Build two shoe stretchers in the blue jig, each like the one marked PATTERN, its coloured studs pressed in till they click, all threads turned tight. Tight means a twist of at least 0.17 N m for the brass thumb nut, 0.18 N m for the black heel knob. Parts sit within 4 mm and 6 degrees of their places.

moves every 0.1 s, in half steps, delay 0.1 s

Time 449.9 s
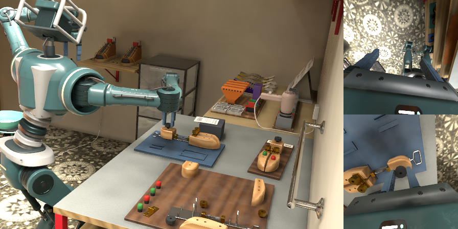C519 R510664689500600502412499547031e508610613 L385607754500600499570500428110e311563747

R500502500502606499500
R500502500502610499500e503496501
R498502501500608500500
R498502501500608500500
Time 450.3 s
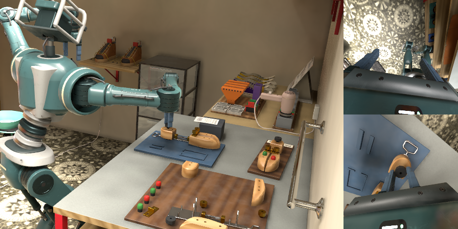C519 R510664689501600501470499595031e508610613 L385607754500600499570500428110e311562747

R498502501502608499500
R498502501502608499500
R498502501503606501500e502498499
R498502501503608501500
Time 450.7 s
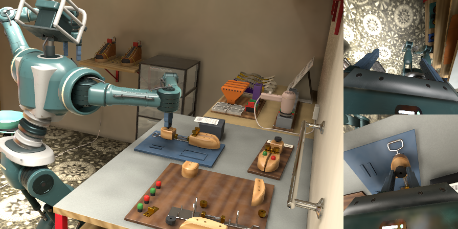C519 R510664690502600500547499589031e508611614 L385607754500600499570500428110e311562747

R498502501503608501500
R498502501502608499500
R500502500502608499500
R500502500502608499500e501498502
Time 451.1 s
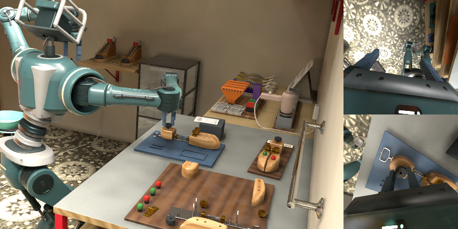C519 R510664690501600499596499529031e508610614 L385607754500600499570500428110e311562747

R501502502502606499500
R501502502502608499500
R500502500502608499500
R500502500502606499500
